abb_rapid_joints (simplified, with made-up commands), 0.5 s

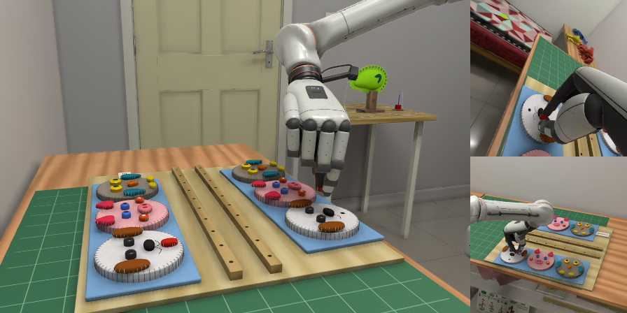R joints 30 18 97 9 100 -151, 537 -117 81, 3 8 -100, 21 97 8, 0, tips 21 51 177, 23 82 178, 9 64 92, -14 60 81, -31 59 74. Torso joints 270. Base. Camera 909 497 321, -30 -92 -26, -95 31 1
MoveAbsJ [30.4,17.9,96.5,9.1,99.6,-150.6], v10, fine, tool0;
g_MoveTo 0.1;
Set_thumb [21.2,51.5,176.8];
Set_index [22.7,82.2,177.8];
Set_middle [9.2,63.7,91.7];
Set_ring [-14.1,60.0,81.4];
Set_little [-30.6,58.6,73.7];
Set_torso [270.2];
Set_base [0.0,0.0,0.0];

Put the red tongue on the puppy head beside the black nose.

MoveAbsJ [27.1,18.1,97.6,3.0,105.8,-160.1], v80, fine, tool0;
g_MoveTo 0.0;
Set_thumb [22.6,58.0,175.0];
Set_index [23.4,76.5,176.1];
Set_middle [9.1,63.7,91.6];
Set_ring [-14.5,59.6,81.6];
Set_little [-29.9,58.2,74.5];
